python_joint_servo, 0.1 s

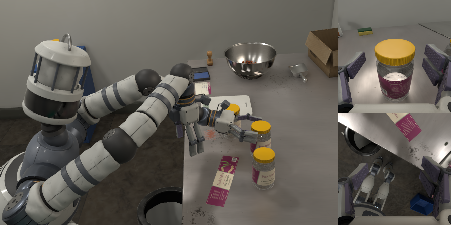R joints 143 -12 88 44 -64 -104 -152, 442 78 220, 0 0 -100, 52 -85 0, 93. L joints 142 1 -23 89 148 -64 33, 678 284 116, 96 -26 -14, -26 -97 0, 102. Torso joints 370. Camera 523 -905 948, -11 84 -53, 99 7 -10
right.servo_j([2.494, -0.215, 1.535, 0.771, -1.111, -1.823, -2.651])
right.gripper.move(0.093)
left.servo_j([2.479, 0.016, -0.407, 1.558, 2.583, -1.120, 0.583])
left.gripper.move(0.102)
torso.move(0.370)

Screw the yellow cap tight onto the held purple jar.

right.servo_j([2.494, -0.216, 1.536, 0.768, -1.110, -1.825, -2.652])
left.servo_j([2.373, 0.031, -0.379, 1.453, 2.621, -1.104, 0.558])
left.gripper.move(0.094)
